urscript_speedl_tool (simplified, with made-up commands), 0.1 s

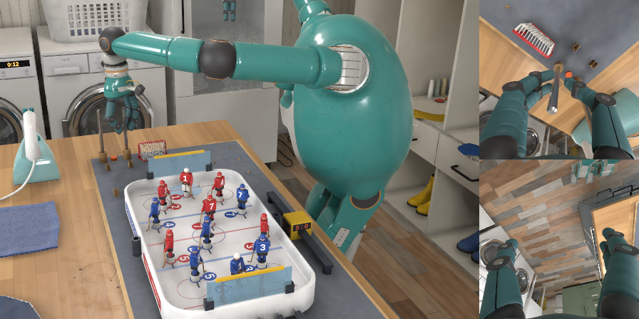R -30 405 1988, -1 100 0, 3 0 -100, 126, tips 0 -75 146, 12 74 147, -12 74 147. L -306 611 1487, 3 100 3, -56 4 -83, 15, tips 0 16 145, 12 -16 146, -12 -15 146. Base. Camera 718, 0 43 90, 100 -1 0

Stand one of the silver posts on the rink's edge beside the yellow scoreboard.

right: speedl(in_tool([0.000, 0.000, 0.000, 0.00, 0.00, 0.00]), a=5)
right: rq_move(0)
right: set_thumb([0.000, 0.000, 0.000])
right: set_index([0.000, 0.000, 0.000])
right: set_middle([0.000, 0.000, 0.000])
left: speedl(in_tool([0.000, 0.000, 0.000, 0.00, 0.00, 0.00]), a=5)
left: rq_move(242)
left: set_thumb([0.000, -0.012, 0.000])
left: set_index([0.000, 0.014, 0.000])
left: set_middle([0.000, 0.020, 0.000])
set_base([0.000, 0.000, 0.00])
